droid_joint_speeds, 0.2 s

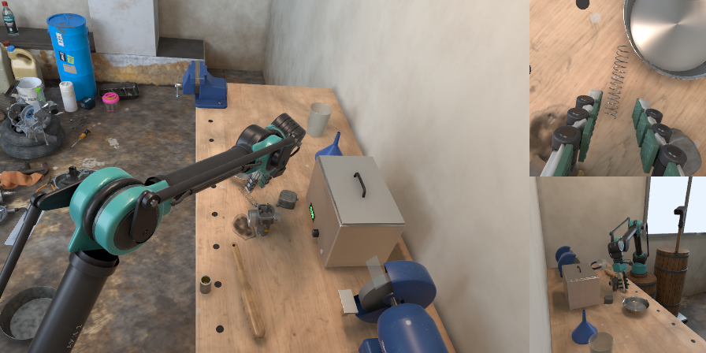R joints -45 37 103 17 85 105, 704 565 80, -15 27 -95, 87 49 0, 34. Camera 513 -301 903, 18 73 -66, 98 -12 13

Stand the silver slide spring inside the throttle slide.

[-0.04, 0.06, 0.15, 0.00, 0.01, 0.00, 0.73]
